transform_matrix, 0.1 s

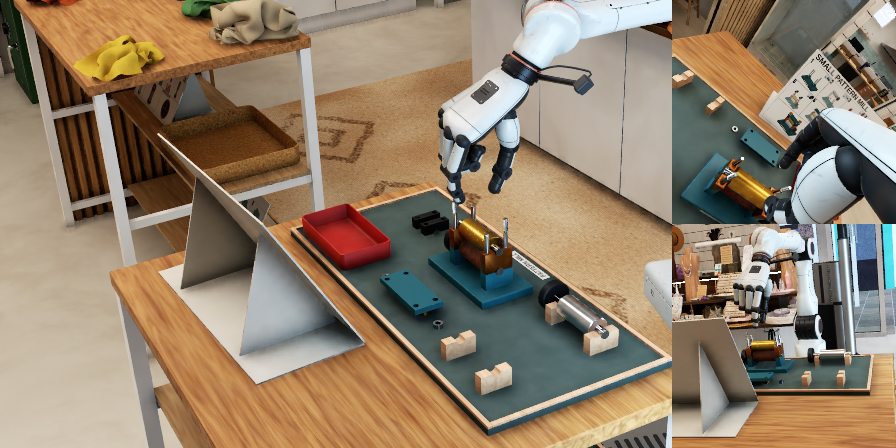R 569 110 183, 4 -12 -99, 96 29 0, 26, tips 21 33 176, 22 100 178, 9 61 105, -14 57 94, -30 55 85. Camera 969 1722 994, -9 -88 -46, -99 14 -8
matrix: -0.290 0.956 0.043 0.569 0.948 0.293 -0.125 0.110 -0.132 0.004 -0.991 0.183; gripper: 0.026; thumb: 0.021 0.033 0.176; index: 0.022 0.100 0.178; middle: 0.009 0.061 0.105; ring: -0.014 0.057 0.094; little: -0.030 0.055 0.085

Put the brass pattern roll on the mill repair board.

matrix: -0.291 0.956 0.042 0.568 0.948 0.294 -0.119 0.118 -0.126 0.005 -0.992 0.178; index: 0.021 0.100 0.178; little: -0.030 0.056 0.084
